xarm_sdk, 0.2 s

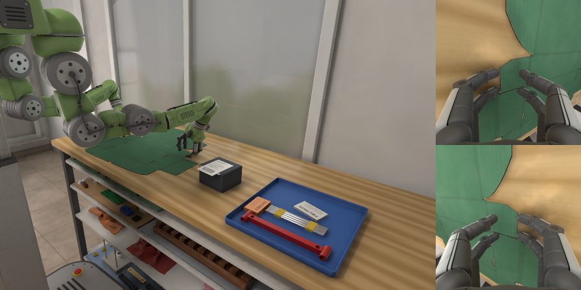R 567 -206 23, 0 46 -89, 2 -89 -46, 33, tips 18 -26 147, 18 23 146, -18 23 146, -18 -25 147. L 562 208 23, 1 -47 -89, 1 -89 47, 33, tips 18 25 147, 18 -24 146, -18 -24 146, -18 25 147. Base. Camera -317 -994 508, 77 53 -36, 58 -81 3
right.set_servo_cartesian([567.4, -206.3, 22.9, -152.6, -0.4, 0.8])
right.set_gripper_position(223)
right.move_thumb(18.4, -25.6, 146.6)
right.move_index(18.4, 23.5, 145.9)
right.move_middle(-18.4, 23.2, 145.9)
right.move_ring(-18.4, -25.1, 146.5)
left.set_servo_cartesian([562.4, 208.2, 23.3, 152.3, -0.4, 0.6])
left.set_gripper_position(221)
left.move_thumb(18.4, 25.1, 146.6)
left.move_index(18.4, -23.7, 146.2)
left.move_middle(-18.4, -23.5, 146.0)
left.move_ring(-18.4, 25.3, 146.5)
base.move(0.0, 0.0, 0.0)

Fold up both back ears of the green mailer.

right.set_servo_cartesian([566.5, -200.7, 22.1, -152.1, 0.0, 0.7])
right.set_gripper_position(266)
right.move_index(18.4, 29.4, 147.5)
right.move_middle(-18.4, 30.7, 148.4)
right.move_ring(-18.4, -25.7, 146.8)
left.set_servo_cartesian([562.2, 202.7, 23.1, 152.0, -0.1, 0.6])
left.set_gripper_position(258)
left.move_thumb(18.4, 25.0, 146.6)
left.move_index(18.4, -28.5, 147.7)
left.move_middle(-18.4, -29.4, 147.6)
left.move_ring(-18.4, 25.6, 147.0)
